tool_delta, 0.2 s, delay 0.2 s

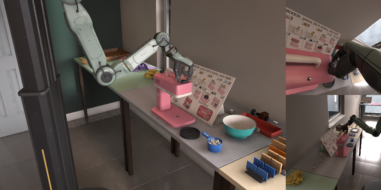R 209 478 1346, 0 100 -1, 100 0 -1, 13, tips 20 34 148, 21 79 150, 8 54 78, -14 51 69. Base. Camera 1549, -1 39 92, 100 3 0

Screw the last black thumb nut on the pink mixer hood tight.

R500499500500501433499t500499500i500499500m500499502r500499501 B500500500
